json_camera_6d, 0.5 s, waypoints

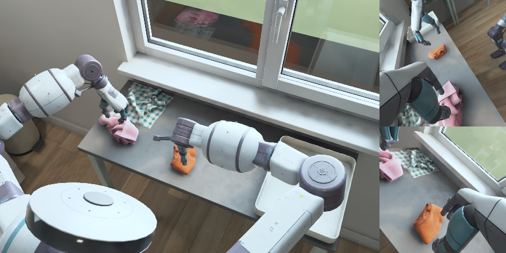R -13 100 1438, 2 72 69, 15 -69 71, 66, tips 21 15 154, 30 101 155, 6 101 155. L -310 -39 1529, -19 53 83, -93 -35 1, 19, tips 21 -31 153, 23 -86 154, 9 -54 93. Base. Camera 1315, -4 -60 -80
{"right": {"position": [-0.013, 0.100, 1.438], "rotation": [-0.988, -0.094, 0.122, 0.153, -0.685, 0.712], "gripper": 0.066, "thumb": [0.021, 0.015, 0.154], "index": [0.030, 0.101, 0.155], "middle": [0.006, 0.101, 0.155]}, "left": {"position": [-0.310, -0.039, 1.529], "rotation": [-0.300, 0.770, -0.563, -0.935, -0.355, 0.012], "gripper": 0.019, "thumb": [0.021, -0.031, 0.153], "index": [0.023, -0.086, 0.154], "middle": [0.009, -0.054, 0.093]}, "base": [0.000, 0.000, 0.000]}

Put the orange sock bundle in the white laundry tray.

{"right": {"position": [-0.039, 0.133, 1.474], "rotation": [-0.984, -0.111, 0.138, 0.176, -0.683, 0.708], "gripper": 0.066, "thumb": [0.022, 0.014, 0.154], "index": [0.030, 0.101, 0.155], "middle": [0.006, 0.101, 0.155]}, "left": {"position": [-0.310, -0.038, 1.530], "rotation": [-0.300, 0.770, -0.563, -0.935, -0.355, 0.013], "gripper": 0.019, "thumb": [0.022, -0.030, 0.153], "index": [0.023, -0.086, 0.155], "middle": [0.008, -0.054, 0.093]}, "base": [0.000, 0.000, 0.000]}
